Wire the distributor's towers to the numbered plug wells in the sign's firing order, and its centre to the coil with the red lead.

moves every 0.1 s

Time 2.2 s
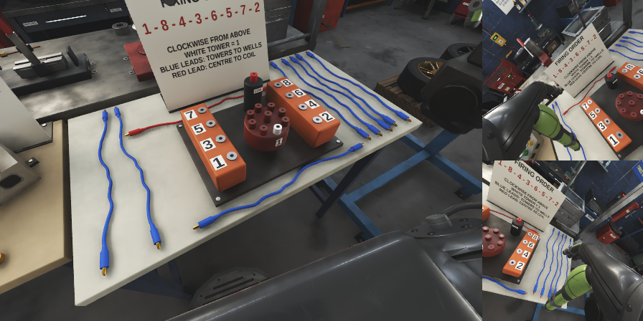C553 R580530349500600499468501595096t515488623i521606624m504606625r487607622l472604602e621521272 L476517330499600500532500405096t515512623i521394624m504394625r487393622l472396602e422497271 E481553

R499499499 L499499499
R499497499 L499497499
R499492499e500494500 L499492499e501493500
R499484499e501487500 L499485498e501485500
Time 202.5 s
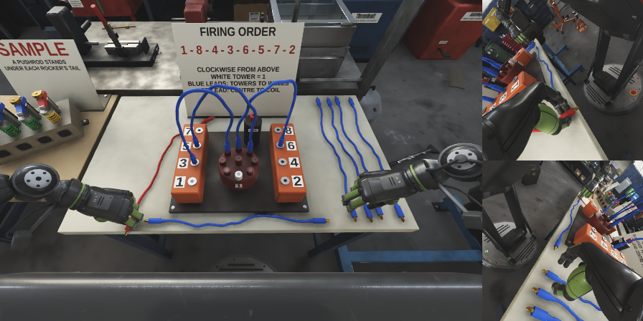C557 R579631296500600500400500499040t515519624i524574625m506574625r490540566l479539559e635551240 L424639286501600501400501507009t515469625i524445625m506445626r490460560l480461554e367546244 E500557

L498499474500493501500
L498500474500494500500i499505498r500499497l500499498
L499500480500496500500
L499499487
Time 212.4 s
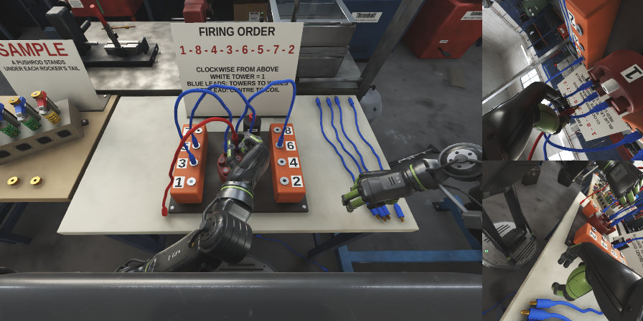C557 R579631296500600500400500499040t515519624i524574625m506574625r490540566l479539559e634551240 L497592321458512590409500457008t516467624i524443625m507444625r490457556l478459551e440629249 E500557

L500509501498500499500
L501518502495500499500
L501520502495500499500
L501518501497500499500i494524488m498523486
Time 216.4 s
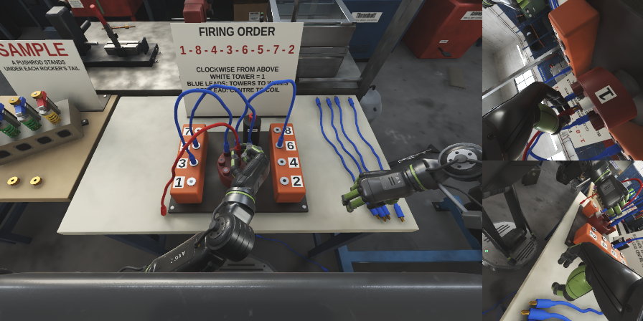C557 R579631296500600500400500499040t515519624i524574625m506574625r490540566l479539559e634551240 L499605322458518589410499457008t515466624i524444625m506443625r490457556l478459551e437629244 E500557

L497507498
L495509498
L495508498
L496507499
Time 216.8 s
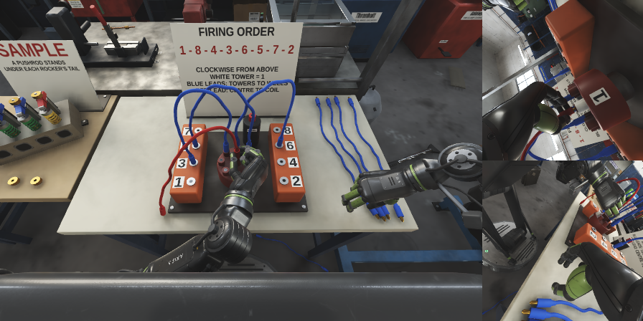C557 R579631296500600500400500499040t515519624i524574625m506574625r490540566l479539559e633551240 L498606322458517589409500458008t515466624i524443626m506444625r490457556l478459551e434629243 E500557

hold
hold
hold
L496508500
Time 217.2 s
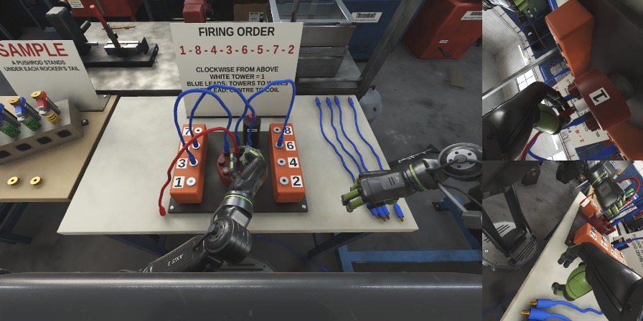C557 R579631296500600500400500499040t515519624i524574625m506574625r490540566l479539559e634551240 L498606322458517589409500458008t515466624i524443626m506444625r490457556l478459551e434629243 E500557

L495511499
L495514499
L495517499t507456474m499523486
L494519499
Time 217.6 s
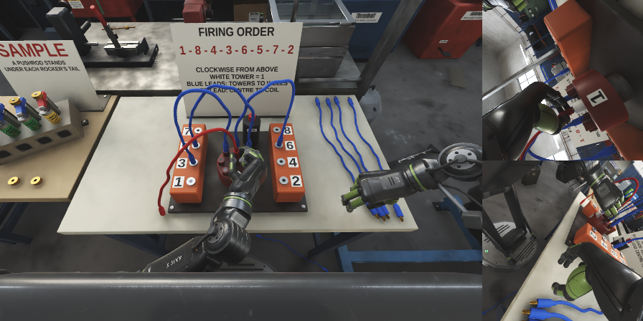C557 R578631297500600500400500499040t515519624i524574625m506574625r490540566l479539559e633551241 L498607322459516590409501458008t514466623i524443626m505443625r490457556l478459551e433629242 E500557

L493521499
L492519499
L491517498
L492517499495499502500
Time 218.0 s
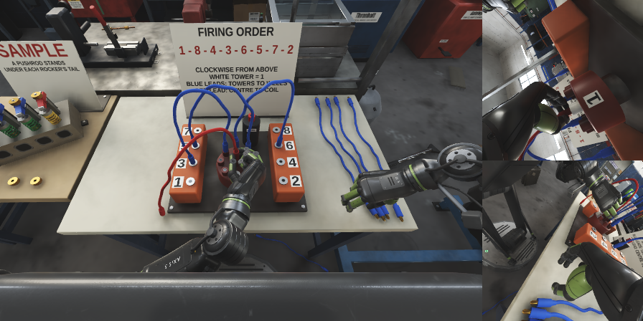C557 R578631297500600500400500499040t515519624i524574625m506574625r490540566l479539559e633551241 L497609322459515590409502459008t513464623i523442626m505442626r490457556l478459551e431629242 E500557

L494517499494499501500
L495517500495498502500
L496516500
L496511500
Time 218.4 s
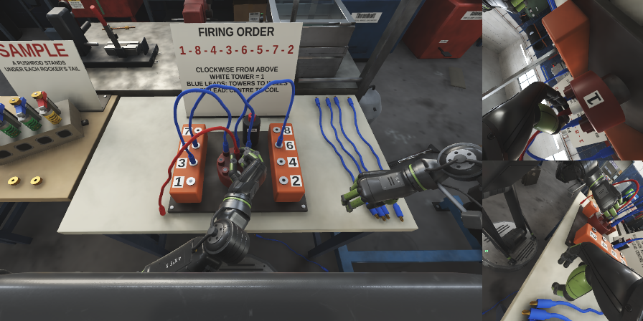C557 R578631297500600500400500499040t515519624i524574625m506574625r490540566l479539559e633551241 L498609322459516590409501458008t513465623i523442626m505442626r490457556l478459551e432629242 E500557

L497506500497499502500
L498501500
L498497500
L499496500
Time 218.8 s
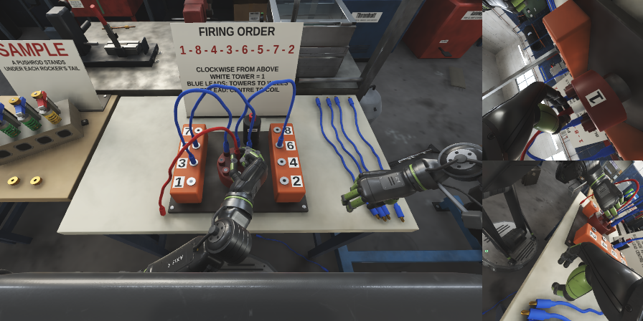C557 R578631296500600500400500499040t515519624i524574625m506574625r490540566l479539559e634551240 L498608322458517589409499458008t515465624i524442626m506442626r490457556l478459551e434629242 E500557

hold
hold
L498499500t503465483i495520491m499518490
L498500500500500500500t501487496i498507498m500507497
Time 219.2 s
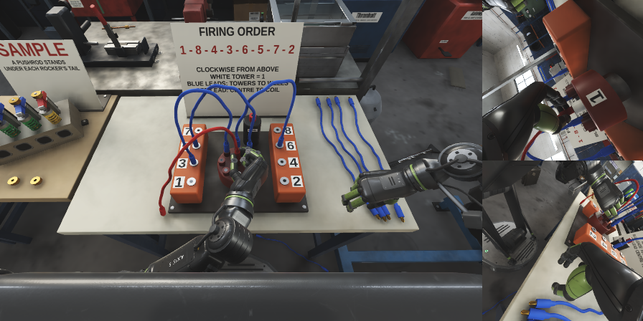C557 R579631296500600500400500499040t515519624i524574625m506574625r490540566l479539559e634551240 L498608322458518589410499457008t515465624i520442626m507443626r490457556l478459551e435629242 E500557

Lt500501500i501499500m500499500
L499499499t501503500i505497500m499497500
L500499498t500505500i502495500m499495500
L501498496t499515500i501484499m499484499r500502503l500501503
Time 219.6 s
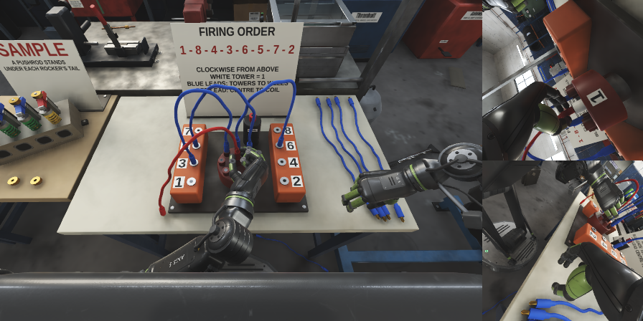C557 R579631296500600500400500499040t515519624i524574625m506574625r490540566l479539559e634551240 L499607322458518589410499457017t516470624i524438626m506438626r490457556l478459551e435629242 E500557

L500497493500503499500t499517500i500481499m500482499e494499502
L499496492500508498500t499512500i500487499m501486499r500502507l501502506e483498503
L497497492501512497500m501494500r500500504l501501503e472495503
L496498492501515496500r500501503
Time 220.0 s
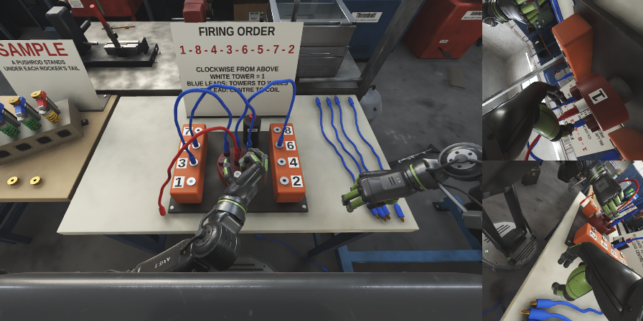C557 R579631296500600500400500499040t515519624i524574625m506574625r490540566l479539559e634551240 L499606318471518594405502470047t515484624i524422625m506422625r490459562l479461556e428628243 E500557

L496499492501517496500r500500502l500500502
L495499493502517496500m500501500
L495500493502518496500r500500502
L494500492502518496500r500500502l500500502
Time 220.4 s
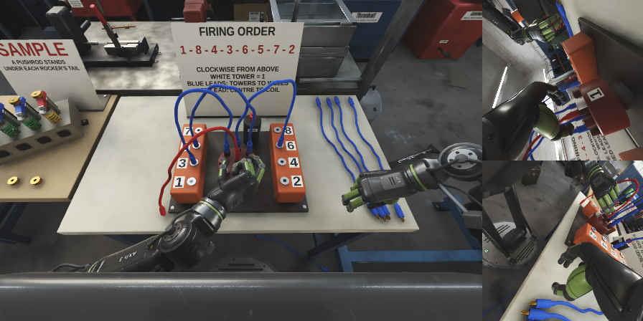C557 R579631296500600500400500499040t515519624i524574625m506574625r490540566l479539559e634551240 L499606315498517599400508496047t515484624i524422625m506423625r490459564l478461558e409621245 E500557

L493500492502517497500
L493500492501517497500r500500502
L493500493501518497500l501500501
L492500493502518497500
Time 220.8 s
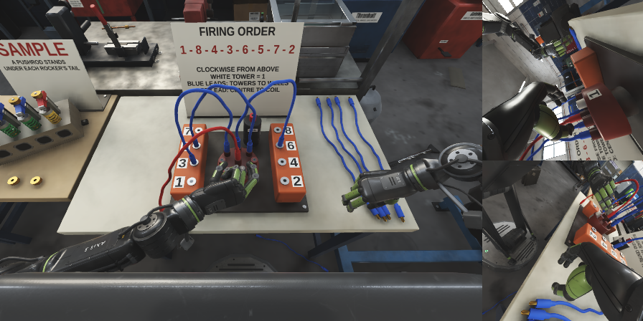C557 R579631296500600500400500499040t515519624i524574625m506574625r490540566l479539559e634551240 L497606312525514596403512523046t515484624i524422625m506423625r490459566l479461559e392609247 E500557

L491500492502517498500
L490501491502518498500
L488501490503518499500
L486501488503518500500
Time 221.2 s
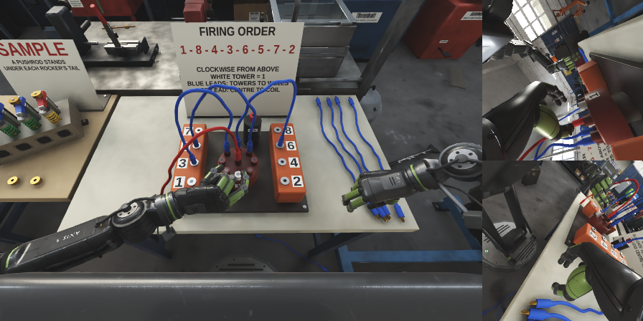C557 R579631296500600500400500499040t515519624i524574625m506574625r490540566l479539559e634551240 L493607307550510586413513548046t515484624i524422625m506423625r490459566l479461560e382597246 E500557

L483501486503518501500
L478501484503516503500
L470503479502513506500
L464506476501509510500
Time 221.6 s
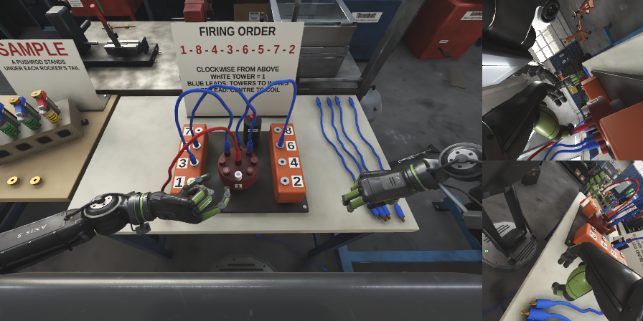C557 R579631296500600500400500499040t515519624i524574625m506574625r490540566l479539559e634551240 L483608299567512574425505566046t515484624i524422625m506423625r490459566l479461560e374584242 E500557

L459508476500504512500
L457510478498500512500
L458513481497498511500
L460515485497498510500
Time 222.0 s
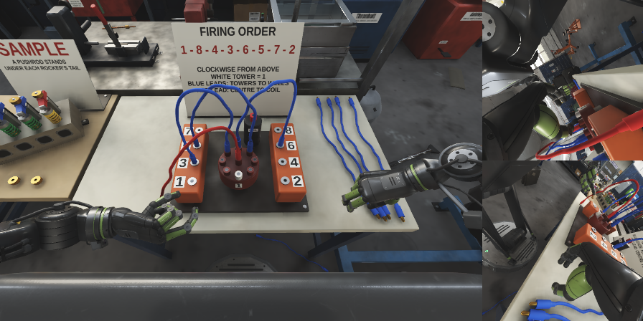C557 R579631297500600500400500499040t515519624i524574625m506574625r490540566l479539559e635551240 L465614290564526572426495567046t515484624i524422625m506423625r490459566l479461560e366556240 E500557

L458518489497498509500
L456520492498499508500
L459521495498500506500
L465522497498502504500
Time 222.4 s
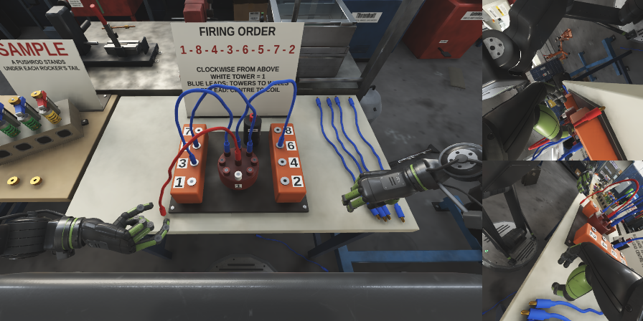C557 R579631296500600500400500499040t515519624i524574625m506574625r490540566l479539559e634551240 L447623286560536571427490567046t515484624i524422625m506423625r490459566l479461560e367538246 E500557

L474522500
L483520504499500501500
L492512504
L498504501
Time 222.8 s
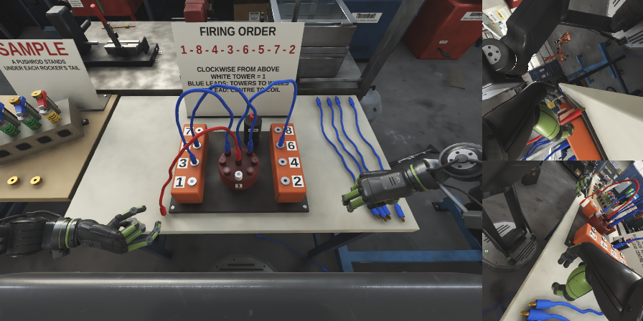C557 R579631296500600500400500499040t515519624i524574625m506574625r490540566l479539559e635551240 L440630288561537570427490568046t515484624i524422625m506423625r490459566l479461560e367543245 E500557

hold
hold
hold
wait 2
L500499500
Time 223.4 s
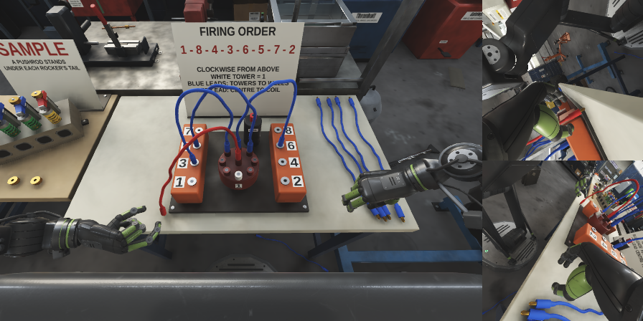C557 R579631296500600500400500499040t515519624i524574625m506574625r490540566l479539559e635551240 L440630287560537570427489568046t515484624i524422625m506423625r490459566l479461560e367543245 E500557

L501499501
hold
hold
hold
L506503505t500495500i500504500m500505500
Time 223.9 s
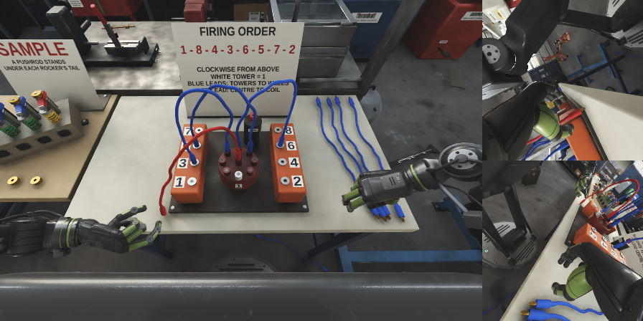C557 R579631296500600500400500499040t515519624i524574625m506574625r490540566l479539559e635551240 L441630288560537570427489568046t515484624i524422625m506423625r490459566l479461560e367543245 E500557

L511507510499500499500
L511508511498500499500i500504500m500505500
L508507510t500496500i500504500m500505500
L506505507499499499500i500504500m500505500
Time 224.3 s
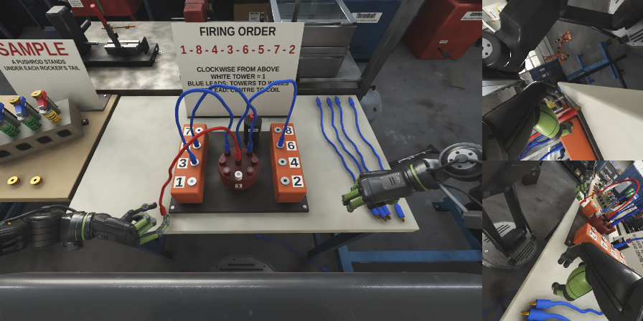C557 R579631296500600500400500499040t515519624i524574625m506574625r490540566l479539559e635551240 L445634292561538570427491568036t515479624i524427625m506429625r490459566l479461560e366555240 E500557

L504502505499499499500t500497500i500504500m500505500
Lt500497500i500504500m500505500
L500500500t500496500i500504500m500505500
Li500504500m500505500
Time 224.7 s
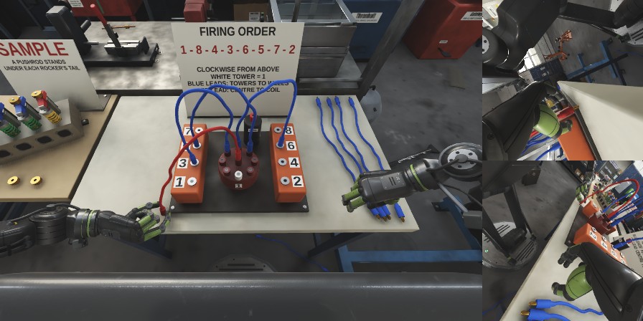C557 R579631296500600500400500499040t515519624i524574625m506574625r490540566l479539559e635551240 L446634294561538570427492568027t515476624i524432625m506435625r490459566l479461560e366558238 E500557

Lt500496500i500504500m500505500
Lt500496500i500504500m500505500
Lt500496500i500504500m500505500
Lt500496500i500504500m500505500
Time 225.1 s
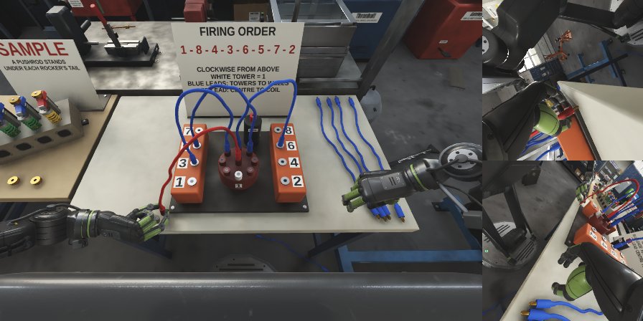C557 R579631296500600500400500499040t515519624i524574625m506574625r490540566l479539559e635551240 L446635294561538570427493568017t515471624i524437625m506441625r490459566l479461560e366558238 E500557

Lt500496500i500504500m500505500
Lt500501500i500504500m500503500
Li500504500m500500499
Li500504500
